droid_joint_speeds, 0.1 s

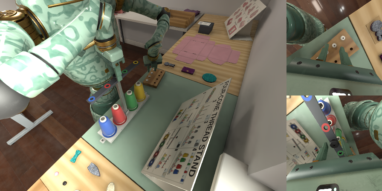R joints 93 35 -77 131 137 -124 -115, 338 -111 281, 1 1 -100, -97 26 -1, 42. L joints 60 51 -87 125 102 -117 -110, 294 234 61, -18 18 -97, 71 70 0, 36. Torso joints 330. Base. Camera 668 -369 604, -41 52 -75, 83 56 -6

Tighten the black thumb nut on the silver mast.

[0.01, -0.08, 0.00, -0.06, 0.07, -0.09, -0.24, 0.62, 0.00, 0.01, 0.00, 0.00, 0.00, 0.01, -0.02, 0.68, 0.000, 0.000, 0.000, 0.00]
